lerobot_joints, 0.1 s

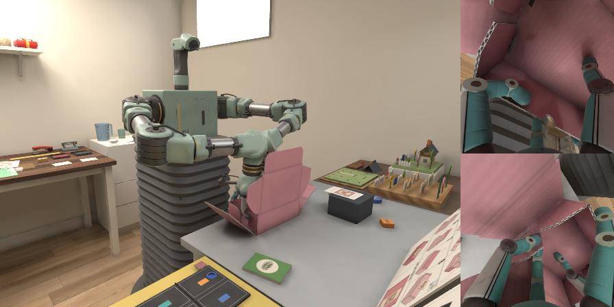R joints 79 23 -88 92 -128 107 108, 489 -73 844, -9 3 -99, -30 95 6, 59, tips 0 -2 145, 84 49 139, -10 7 146. L joints 91 16 -109 100 -111 93 25, 421 53 829, -17 8 -98, 87 -47 -19, 95, tips 0 85 146, 17 -8 108, -53 -32 152. Torso joints 333. Base. Camera 1033 -678 1236, -70 67 -22, 69 72 1
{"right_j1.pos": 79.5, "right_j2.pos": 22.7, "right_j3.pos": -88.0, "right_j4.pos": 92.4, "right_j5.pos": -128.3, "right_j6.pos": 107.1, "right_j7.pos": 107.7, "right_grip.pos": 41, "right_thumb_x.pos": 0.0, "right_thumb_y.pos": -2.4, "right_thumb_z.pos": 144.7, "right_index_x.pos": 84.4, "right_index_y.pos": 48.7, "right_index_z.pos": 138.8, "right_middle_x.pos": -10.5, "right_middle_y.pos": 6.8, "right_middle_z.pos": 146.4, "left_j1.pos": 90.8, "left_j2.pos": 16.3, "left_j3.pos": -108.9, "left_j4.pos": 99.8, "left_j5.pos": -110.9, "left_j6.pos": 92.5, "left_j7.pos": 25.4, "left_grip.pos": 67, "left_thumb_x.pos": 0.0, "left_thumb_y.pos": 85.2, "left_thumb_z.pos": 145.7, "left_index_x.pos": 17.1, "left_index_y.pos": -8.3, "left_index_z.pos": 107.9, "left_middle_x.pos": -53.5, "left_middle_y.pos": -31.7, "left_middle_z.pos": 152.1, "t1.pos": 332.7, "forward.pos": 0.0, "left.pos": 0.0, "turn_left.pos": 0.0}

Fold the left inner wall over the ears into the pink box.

{"right_j1.pos": 78.8, "right_j2.pos": 22.8, "right_j3.pos": -88.3, "right_j4.pos": 92.6, "right_j5.pos": -129.1, "right_j6.pos": 106.3, "right_j7.pos": 108.1, "right_grip.pos": 31, "right_thumb_x.pos": 0.0, "right_thumb_y.pos": 8.3, "right_thumb_z.pos": 138.4, "right_index_x.pos": 75.0, "right_index_y.pos": 42.7, "right_index_z.pos": 145.0, "right_middle_x.pos": 1.0, "right_middle_y.pos": -0.7, "right_middle_z.pos": 139.6, "left_j1.pos": 92.0, "left_j2.pos": 15.4, "left_j3.pos": -109.6, "left_j4.pos": 97.7, "left_j5.pos": -108.2, "left_j6.pos": 95.1, "left_j7.pos": 21.3, "left_grip.pos": 64, "left_thumb_x.pos": 0.0, "left_thumb_y.pos": 78.1, "left_thumb_z.pos": 148.3, "left_index_x.pos": 16.7, "left_index_y.pos": -9.3, "left_index_z.pos": 108.0, "left_middle_x.pos": -55.1, "left_middle_y.pos": -32.8, "left_middle_z.pos": 151.7, "t1.pos": 332.3, "forward.pos": 0.2, "left.pos": -0.2, "turn_left.pos": 0.0}
